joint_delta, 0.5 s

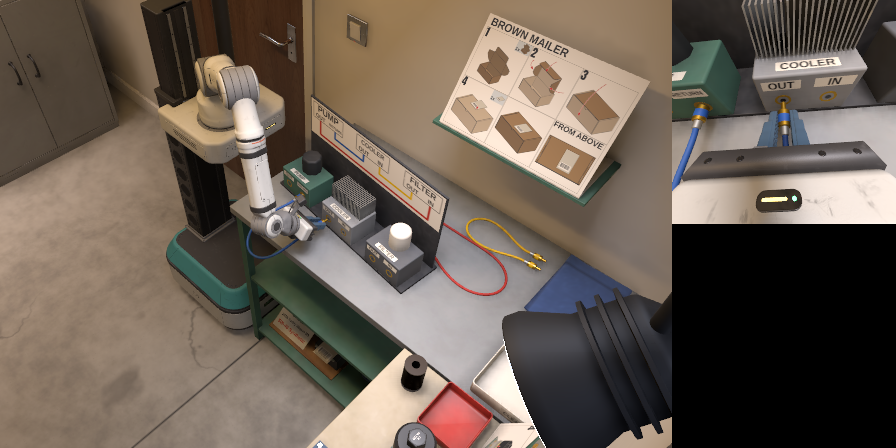R joints 26 57 100 59 65 24, 562 -53 51, 10 82 -57, 99 -12 0, 16. Torso joints 564. Base. Camera 1383 -903 1374, -44 50 -75, 73 68 2

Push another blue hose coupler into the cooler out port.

R485496509514492498484 B500500500
